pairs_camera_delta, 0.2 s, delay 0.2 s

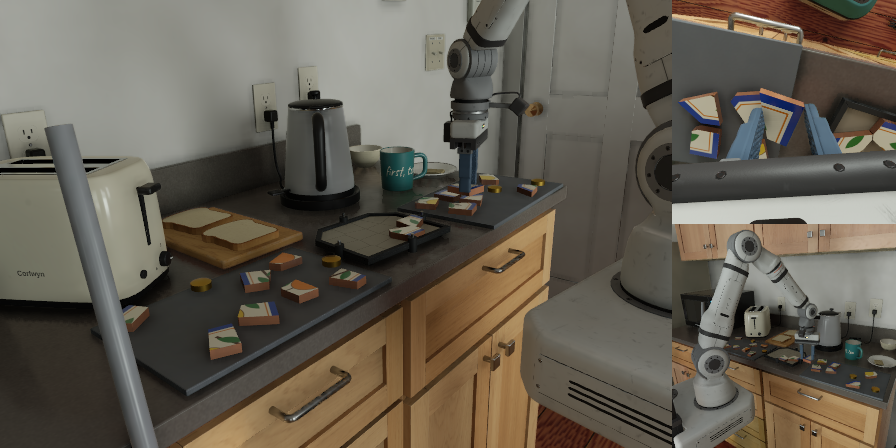R 249 -78 1057, 4 95 32, -41 31 -86, 40. Base. Camera 351, -4 -95 -32

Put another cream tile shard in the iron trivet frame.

position x=-43 y=+15 z=-32 rotation rx=-2.2 ry=-48.3 rz=-16.3 grip=-6 | base forward=+0 left=+0 turn_left=+0.0
